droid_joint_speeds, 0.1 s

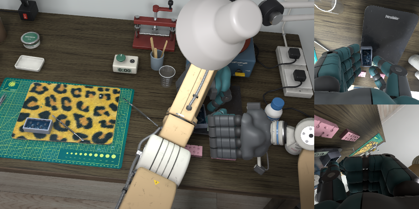R joints 36 4 99 66 -87 -102, 580 60 119, 17 91 -37, -77 36 53, 49, tips 0 -104 177, 43 -29 118, 14 -29 118, -14 -29 118, -43 -29 118. L joints 77 2 45 13 -112 121, 700 57 75, 0 0 -100, 17 -99 0, 39, tips 0 34 181, 43 -31 184, 14 -31 184, -14 -31 184, -43 -31 184. Torso joints 345. Camera 99 169 855, 60 2 -80, 9 -100 4

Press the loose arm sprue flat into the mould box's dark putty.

[-0.02, -0.02, -0.03, -0.01, 0.02, -0.05, 0.69, 0.000, 0.000, 0.000, 0.000, 0.000, 0.000, 0.000, 0.000, 0.000, 0.000, 0.000, 0.000, 0.000, 0.000, 0.000, 0.00, 0.00, 0.00, 0.00, 0.00, 0.00, 0.75, 0.000, 0.000, 0.000, 0.000, 0.000, 0.000, 0.000, 0.000, 0.000, 0.000, 0.000, 0.000, 0.000, 0.000, 0.000, 0.000]
